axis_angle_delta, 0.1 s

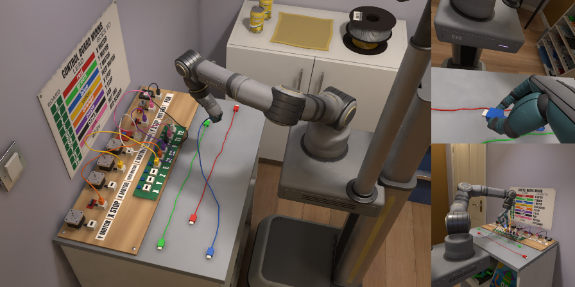R 415 36 1005, 12 -36 -92, -74 58 -33, 5, tips 13 27 105, 13 51 106, 5 38 53. Base. Camera 163 991 1960, 17 -65 -74, -97 -25 0

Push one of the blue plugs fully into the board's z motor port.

position: 3.4 3.9 -0.1; rotation: 0.59 -0.56 -0.58 13.8; gripper: 0.0; thumb: 0.1 1.2 -0.3; index: 0.2 -1.2 -0.4; middle: 0.0 0.0 0.0
base: 0.0 0.0 0.0
